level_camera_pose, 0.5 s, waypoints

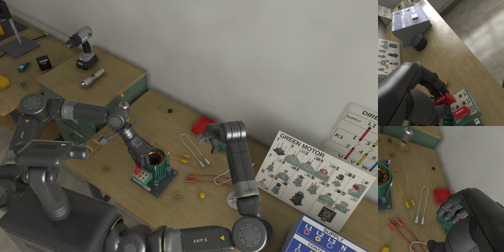R 131 874 678, 0 100 0, -27 0 96, 44, tips 15 17 124, 21 76 125, 4 76 125, -12 77 121, -28 79 109. L -156 1010 675, -1 100 -1, -82 0 57, 8, tips 15 -35 125, 24 -59 125, 6 -59 125, -10 -43 55, -22 -42 51. Base. Camera 1225, 4 75 66, 100 -5 0
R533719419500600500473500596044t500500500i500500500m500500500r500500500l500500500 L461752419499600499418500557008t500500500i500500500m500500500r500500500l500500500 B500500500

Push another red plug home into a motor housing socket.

R532719420500600500473500596045t500499500m500501500r500499500 L466761415499600499418499557000t502487495i499506498m499507497
